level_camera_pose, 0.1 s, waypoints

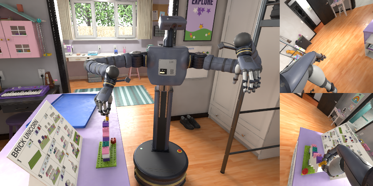R -173 412 764, 0 100 -1, -38 -1 -93, 7, tips 15 34 124, 24 57 125, 6 55 125, -10 43 56, -22 42 51. L 467 241 721, 0 100 0, 9 0 100, 96, tips 15 12 123, 21 -106 124, 4 -106 125, -13 -107 122, -28 -104 102. Base. Camera 614, 0 36 93, 100 0 0
R457603441500600499462499407007t500500500i500500500m500500500r500500500l500500500 L617560430500600500509500600096t500500500i500500500m500500500r500500500l500500500 B500500500

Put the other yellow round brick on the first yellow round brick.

R457604441501600499462499408000t500510497i499494498m500494497 L616560430
